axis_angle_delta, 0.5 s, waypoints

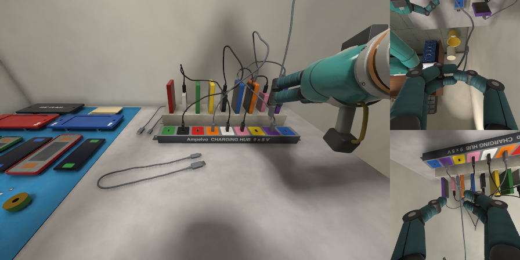R 451 -196 171, 85 -16 -49, 18 98 1, 31, tips 0 -25 145, 12 24 146, -12 24 147. L 508 -215 450, 0 -65 -76, 99 -9 8, 0, tips 0 6 130, 12 -4 131, -12 -3 130. Base. Head 0 33. Camera 197 0 260, 84 0 -54, 0 -100 0

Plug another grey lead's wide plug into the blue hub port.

right position: 0.0 0.0 0.0; gripper: 3.2; thumb: 0.0 0.0 0.0; index: 0.0 0.0 0.0; middle: 0.0 0.0 0.0
left position: 0.4 -0.1 -0.7; rotation: 0.16 -0.66 -0.74 0.2; thumb: 0.0 -0.7 -0.5; index: 0.0 0.6 -0.3; middle: 0.0 0.5 -0.3
base: 0.0 0.0 0.0
head: -0.1 0.0
